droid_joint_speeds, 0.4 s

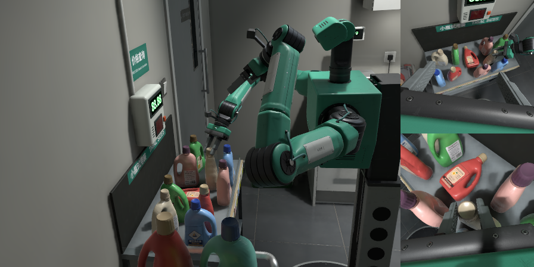R joints 97 49 -111 119 -113 35 29, 570 -99 1012, 38 53 -75, 80 -60 -2, 33. L joints 99 56 -30 132 -78 105 51, 391 231 1407, 66 -34 -67, -46 -89 -1, 110. Torso joints 690. Base. Camera 307 1362 1716, 18 -91 -38, -98 -17 -7

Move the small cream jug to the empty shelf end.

[0.14, 0.40, -0.07, 0.06, 0.21, 0.02, -0.25, 0.79, -0.01, 0.01, 0.00, 0.01, 0.00, 0.00, 0.00, 0.00, 0.003, 0.000, 0.000, 0.000]
